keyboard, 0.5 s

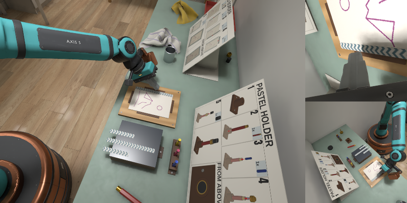R 72 608 485, 65 74 -15, -73 67 16, 0. Camera 662, 8 83 55, 100 -9 0

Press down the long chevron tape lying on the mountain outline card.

> d47 f22 s11 j1
